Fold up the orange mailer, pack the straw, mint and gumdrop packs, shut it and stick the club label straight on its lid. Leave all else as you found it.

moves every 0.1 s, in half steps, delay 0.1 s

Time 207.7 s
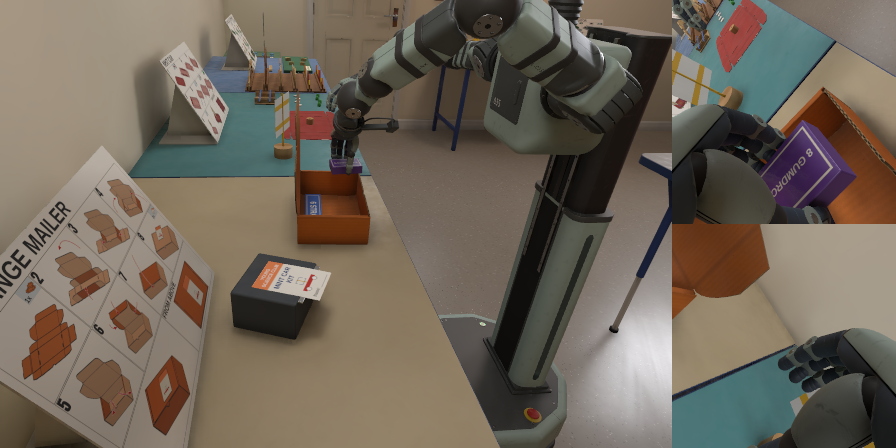C530 R504588563473595485417469454070t512498604i518580605m503581605r489581603e593555621 L506602490500600500511500401044t513487604i518431605m503430605r490430602e549512425

L494538528500510502500
hold
hold
L504498496502500500500
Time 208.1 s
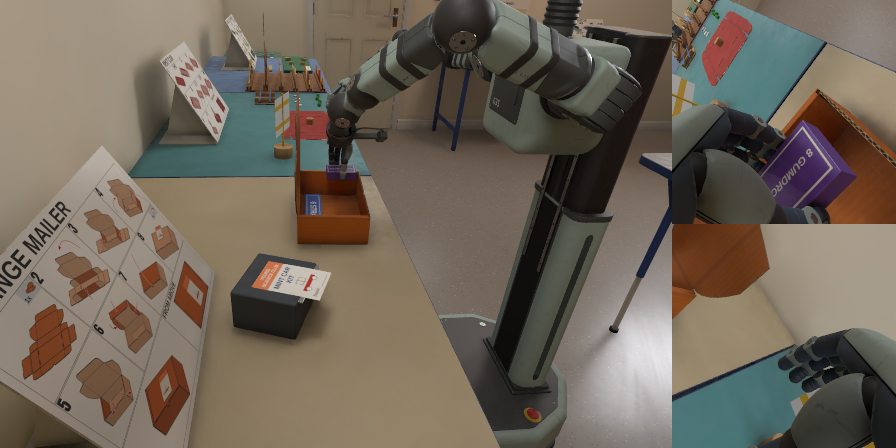C530 R504588563473595485417469454070t512498604i518580605m503581605r489581603e593555621 L505607494500600500506500400044t513487604i518431605m503430605r490430602e546516429

hold
hold
hold
hold
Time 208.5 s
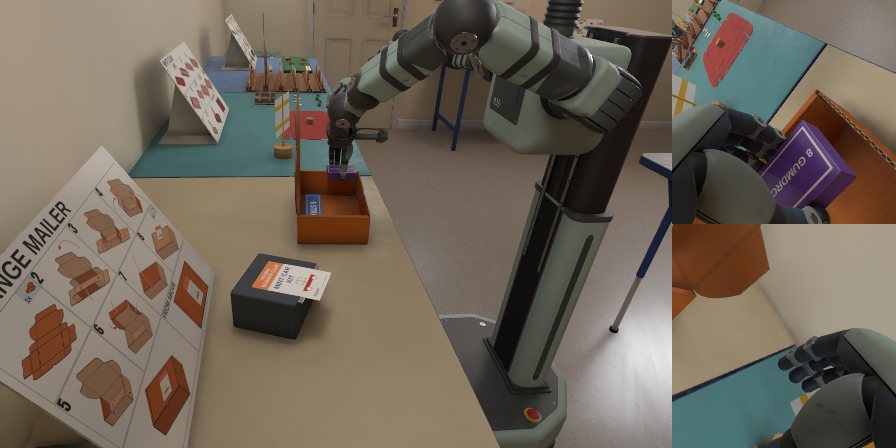C530 R504588563473595485417469454070t512498604i518580605m503581605r489581603e593555621 L505607494500600500506500400044t513487604i518431605m503430605r490430602e546517429

hold
L502496496
L502498496
hold
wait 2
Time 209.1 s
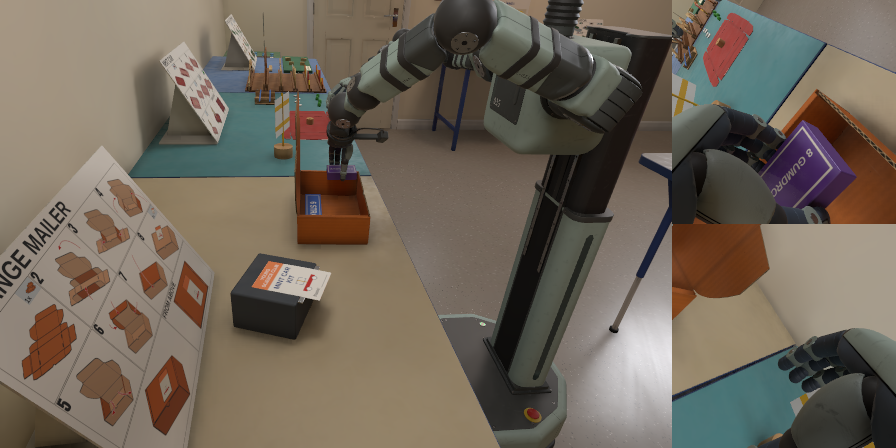C530 R504588563473595485417469454070t512498604i518580605m503581605r489581603e593555621 L505607493500600500506500400044t513487604i518431605m503430605r490430602e546517428

L500532498
L498568500t501481496i499511499
L498584500
L496578500500498500500
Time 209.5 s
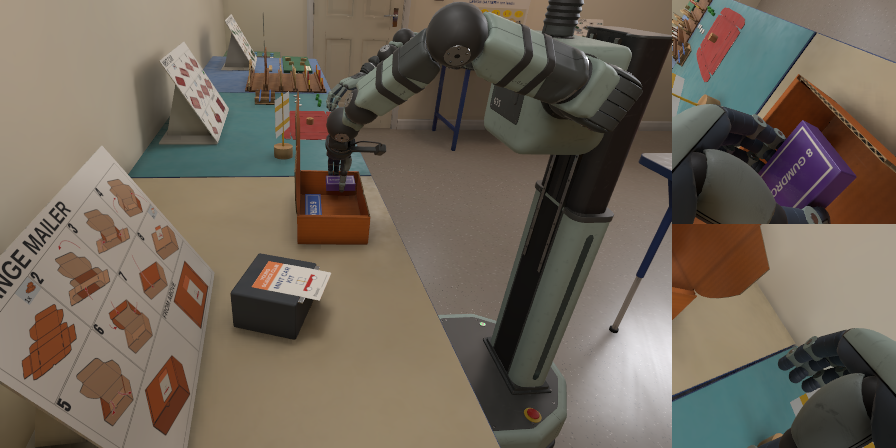C530 R504588563473595485417469454070t512498604i518580605m503581605r489581603e593555621 L504619494500600501506501400044t513487604i517431605m503430605r490430602e543525431

L498560498
L502540500t501485498i500509500m500505500r501502500
L504522498t500495500i500503500m500502500r500501500
Lt500501500i500500499m500500499r500499500
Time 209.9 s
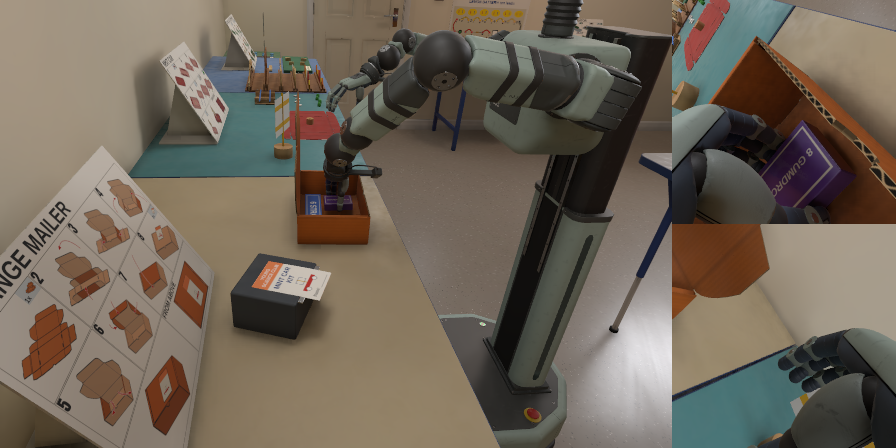C530 R504588563473595485417469454070t512498604i518580605m503581605r489581603e593555621 L504629494500600501507501400045t513488604i517430606m503430605r490430602e541532432

Li500499500m500499500
Li500499500r500498500
Lt499500500i500499500m500499500
Lt500502500i500497500m500497500r500497500
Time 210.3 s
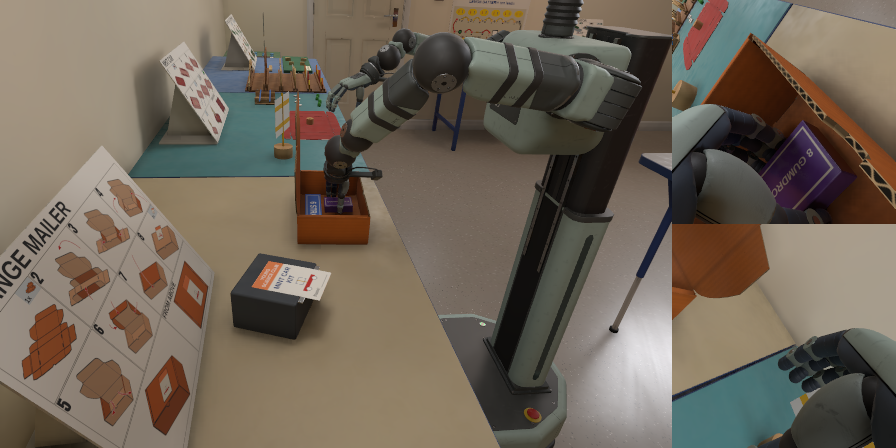C530 R504588563473595485417469454070t512498604i518580605m503581605r489581603e593555621 L504629494500600501507501400049t513490604i517428605m503428605r490428602e541532432

Lt500507500i500495500m500496500r500496500
Lt500506500i500497500r500498500
Lt500503500i500499500m500499500
L502494498t500502500m500499500
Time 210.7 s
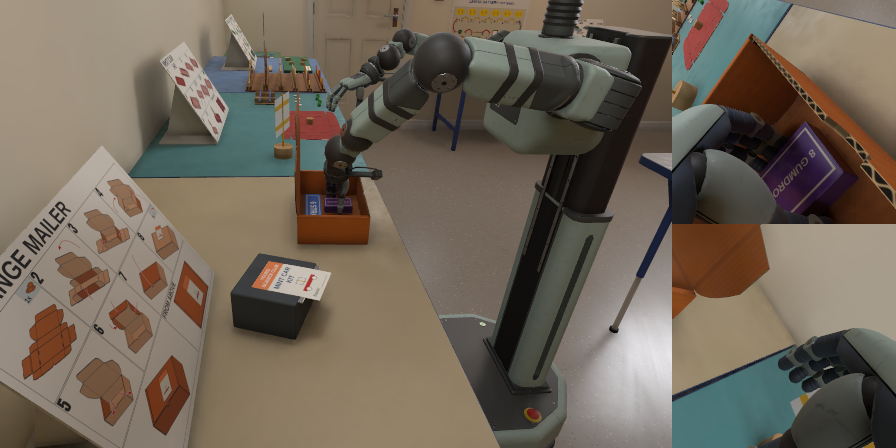C530 R504588563473595485417469454070t512498604i518580605m503581605r489581603e593555621 L504629494500600501507501400058t513495605i517425605m503425605r490425602e541532432

L502468498t500501500m500501500
L502436500m500501500e511460489
L502412500m500501500e517444485
L504404496t500499500i500501500e521438486
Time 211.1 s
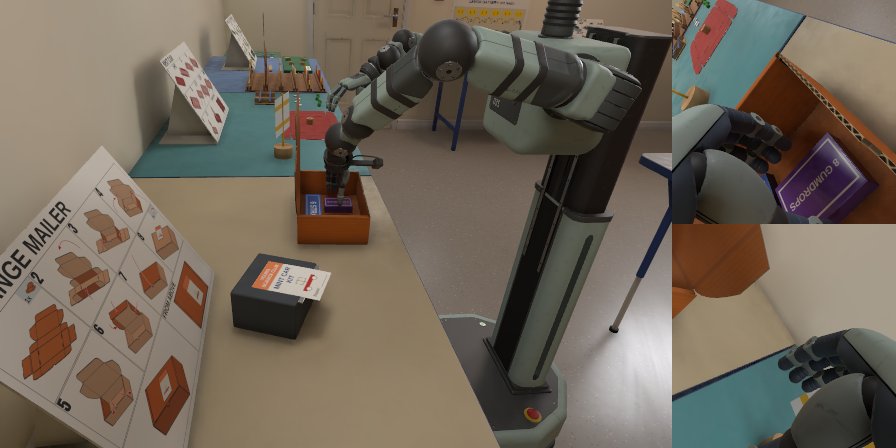C530 R504588563473595485417469454070t512498604i518580605m503581605r489581603e593556621 L504617494500600501507501400058t513496605i517425605m503425605r490425602e543524430

L506402480500500504500e528436476
L510412459501502506500t500498500i500502500m500502500r500501500
L512440429503502508500t500496500i500502500m500501500r500502500
L514468407503500510500t500491500i500505500m500503500r500503500
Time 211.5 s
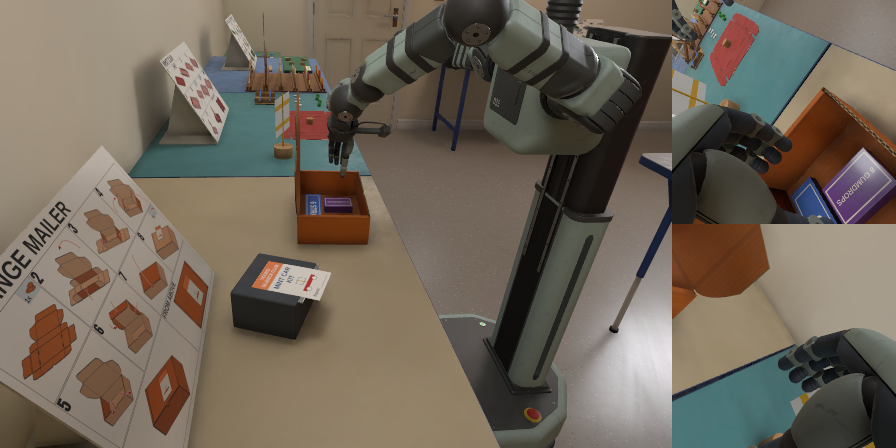C530 R504588563473595485417469454070t512498604i518580605m503581605r489581603e593555621 L505600485495600501507502400055t513494605i517427605m503427605r490426602e551511421

L515484395503500514500t500499500i500501500m500501500
L515490393503502514500t500495500i500504500m500503500r500503500
L515494393503502514500t500501500i500501500
L517494393503500514500t500499500i500502500
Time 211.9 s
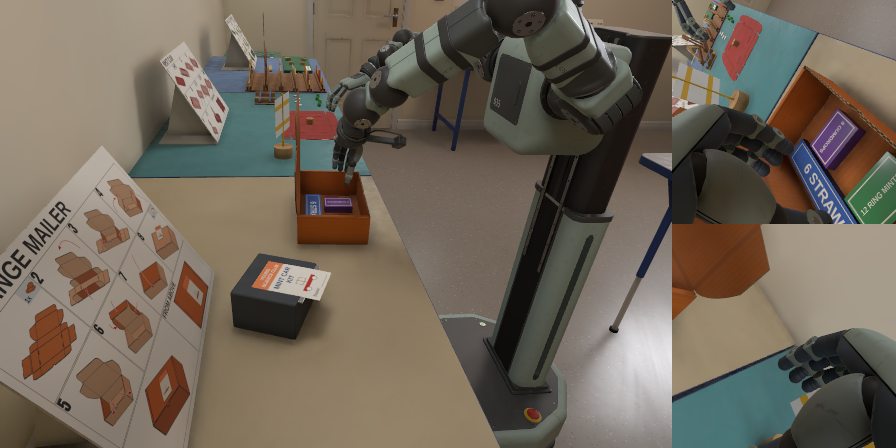C530 R504588563473595485417469454070t512498604i518580605m503581605r489581603e593556621 L507597463485599504506505400047t513489605i517430605m503429605r490429602e561507405

L517494393503500514500r500502500
L515494393503502512500t500495500i500503500m500501500r500502500
L515504395501502510500t500499500i500501500r500501500e549516444
L512512405501500508500t500498500i500502500m500501500r500501500e538522453
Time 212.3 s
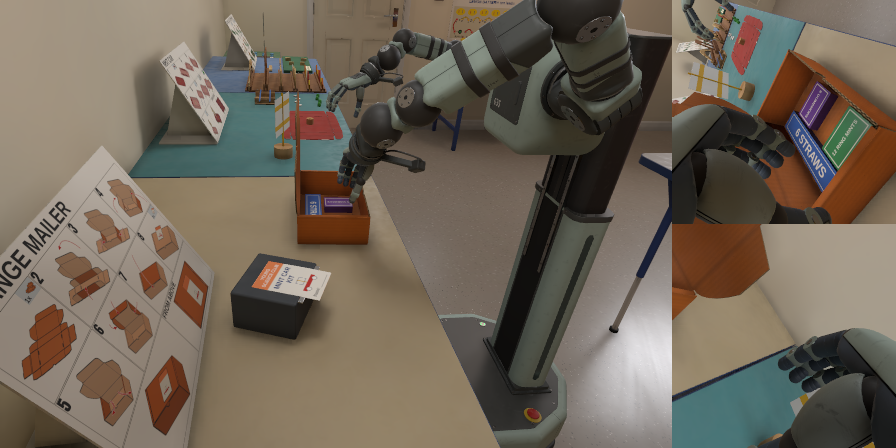C530 R504588563473595485417469454070t512498604i518580605m503581605r489581603e593556621 L510596440475597507504508400043t513487605i517432605m503430605r490431602e573509392

L509512441t500502500i501500500m500502500
L504504478
hold
hold
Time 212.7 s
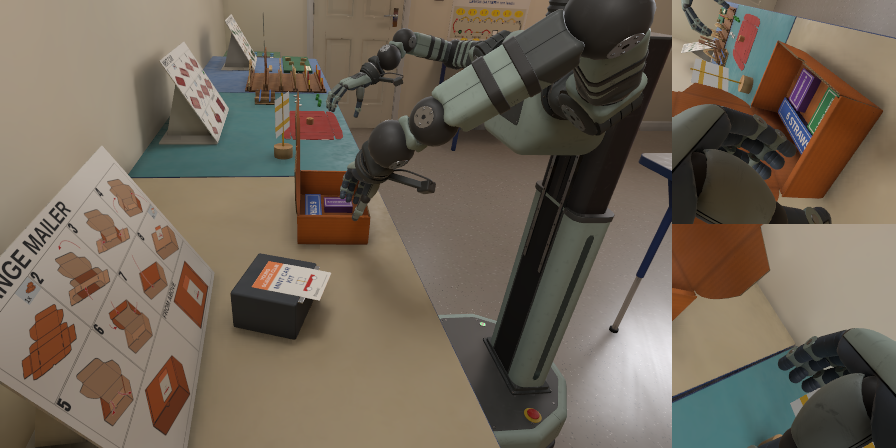C530 R504588563473595485417469454070t512498604i518580605m503581605r489581603e593555621 L510598432474596507504509400044t513489605i518432605m503432605r490431602e576510389

hold
Li499500500
B498503499
B491513497
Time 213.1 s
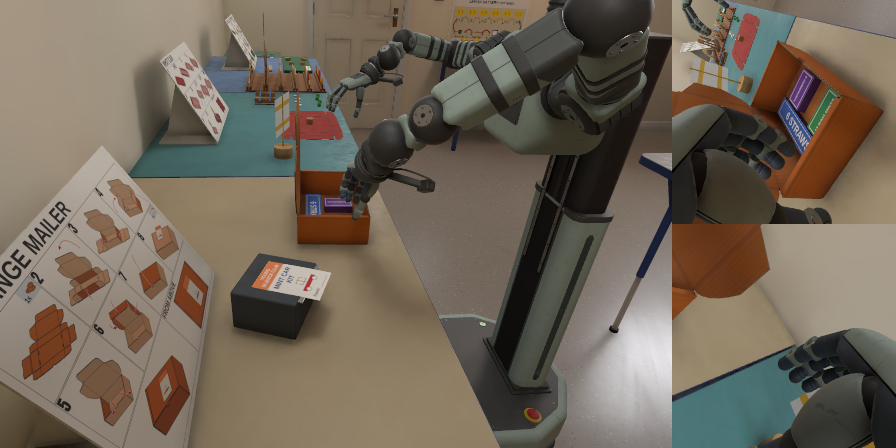C530 R504588563473595485417469454070t512498604i518580605m503581605r489581603e594555621 L510598432474596507504508400044t513489605i517432605m503432605r490431602e576510389

B482527495
B475538493
L511498487502500502500 B471543492
B471544492
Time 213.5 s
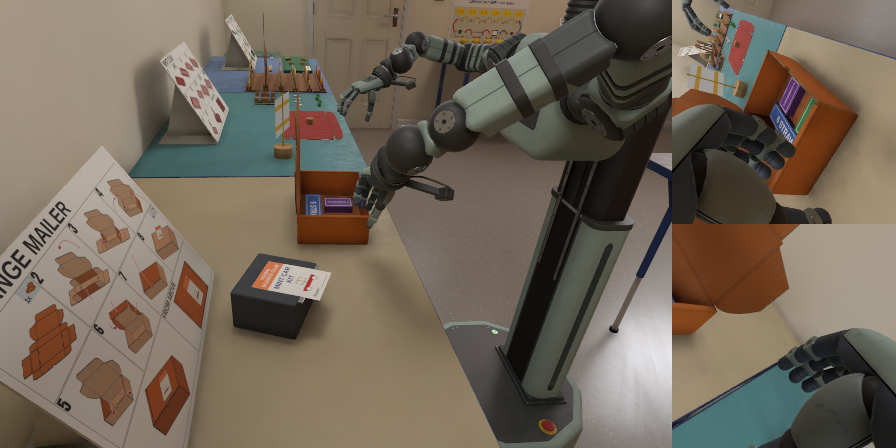C530 R517588551472595485416469456070t512498604i518580605m503581605r489581603e607556608 L521598421474596508502509400044t513489605i517432605m503432605r490431602e585510376

B474538493
B482527495
B491514497
L497498510
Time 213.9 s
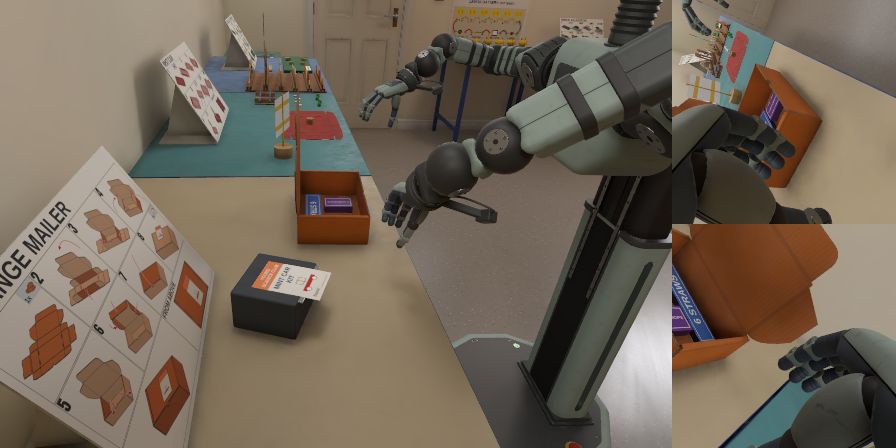C530 R528587541472595486415469457070t512498604i518580605m503581605r489581603e618555597 L529598410473596509501509400044t513489605i517432605m503432605r490432602e592510365

hold
hold
hold
hold
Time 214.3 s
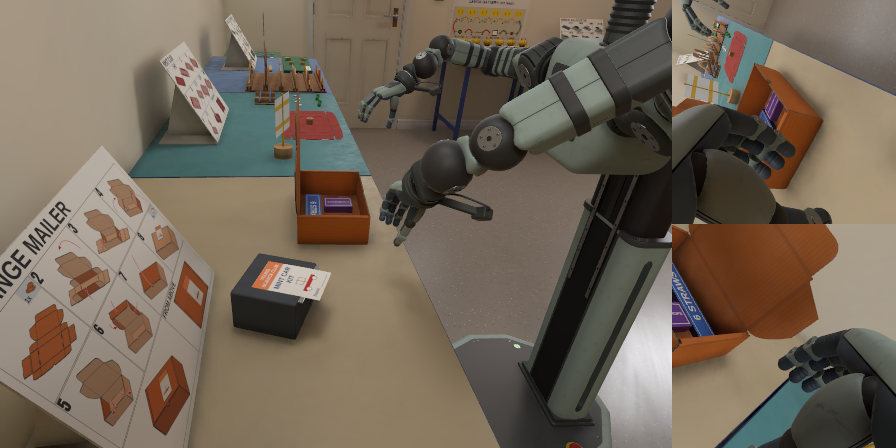C530 R527588542473595486415469457070t512498604i518580605m503581605r489581603e618555597 L528598412474596508501508400044t513489605i517432605m503432605r490432602e592510366

hold
hold
hold
hold
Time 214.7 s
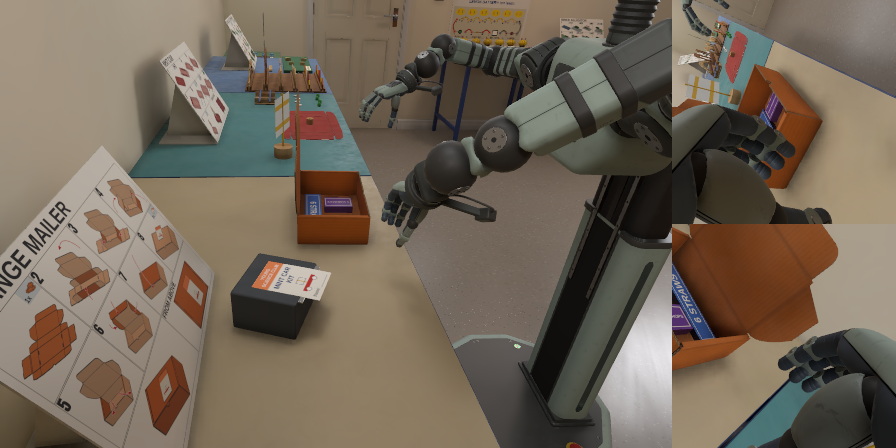C530 R527588542472595486415469457070t512498604i518580605m503581605r489581603e618555597 L528598412474596508501509400044t513489605i517432605m503432605r490432602e592510365

R485476465500504502500t500501500 L481504538i500501500
R468452429500506502500t500503500i500499500r500497500 L457508575500498500500t500497500i500502500m500501500r500502500
R457444414500508502500t500509501i499495501m500498500r500496500 L446512590t500491499i500505500m500503500
R457446412500508502500t500502500i500497500m500497500r500499500 L446512592500496500500t500499500i500501500m500501500
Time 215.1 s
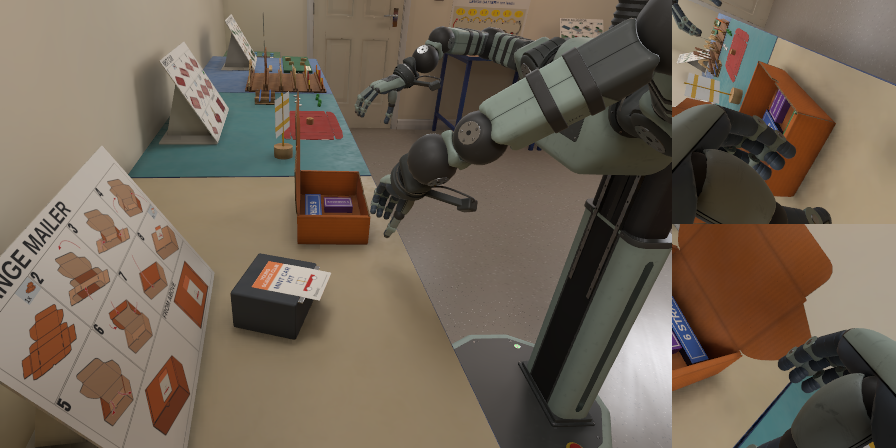C530 R521580530471595487414468461066t512501605i518579606m503580605r489579603e606534595 L521599425474596508501508400039t513486604i517434605m503433605r490433602e583512373

R461444412500508504500t500503500i500497500m500495500r500497500 L450510590m500501500
R461442412497506506500t500502500i500498500m500495500r500496500 L452508590t500502500i501500500m500501500r500502500
R461442412498506504500t500503500i500497500m500495500 L452512588502498502500i500501500
R459444412498508504500t500503500i500497500m500495500r500496500e434426410 L455520580t500499500m500502500
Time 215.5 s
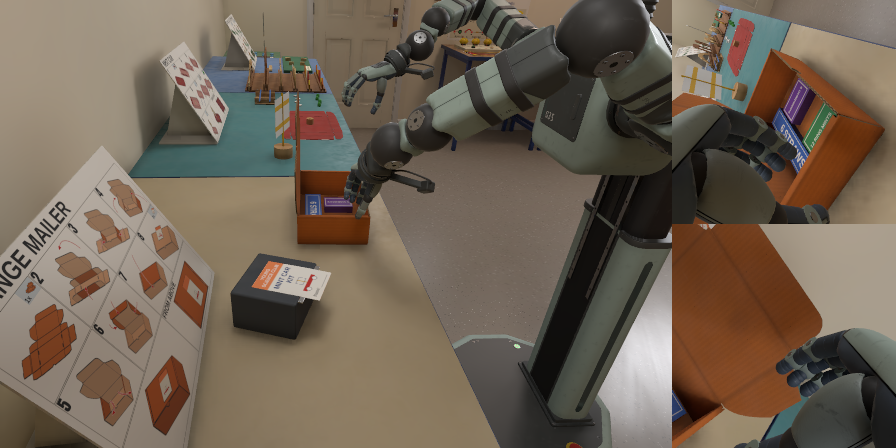C530 R511569511468594487413466465058t513505605i518575606m503574605r489575603e589511580 L510602444474596507503508400038t513486604i518435605m503435605r490435602e571516387

R457444412500508504500i500497500r500496500e442438407 L469538556500498502500t500499500m500501500r500503500
R457446412500508504500t500503500i500497500m500496500r500496500 L486556527t500494500i500503500m500501500r500505500
R451448415500506504500t500503500i500497500m500497500r500496500 L497564508t500499500i500501500m500501500r500501500
R438454426500506504500t500503500i500497500m500496500r500495500 L502560500t500497500i500504500m500505500r500503500
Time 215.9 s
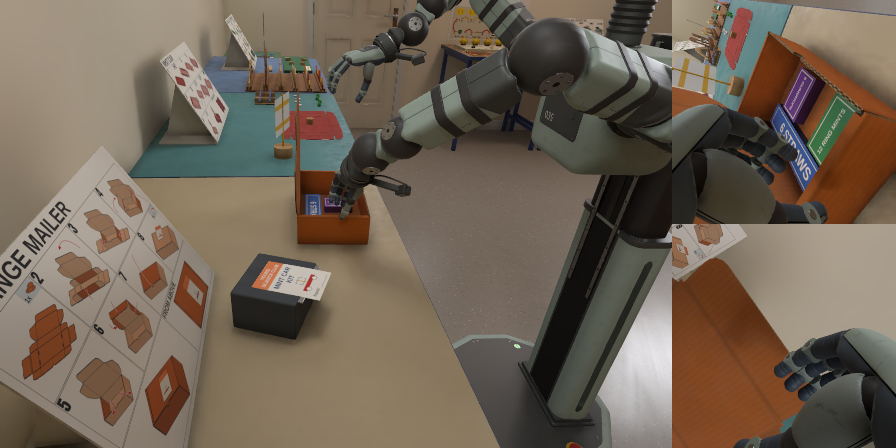C530 R501557492466593488412464470050t513508605i518571606m503569606r490570603e578499559 L505613453474596507504508400033t513483604i517437605m503436605r490438602e564525394

R418470449t500503500i500496500m500496500 L502536498t500496500i500505500r500504500
R406490472t500503500i500496500m500496500r500496500 L502512500500500500500m500505500r500505500
R420512491t500504500i500496500m500496500r500496500 Lt500496500i500505500m500505500r500505500
R446532499i500495500m500496500r500496500 Lt500496500i500505500m500505500r500505500
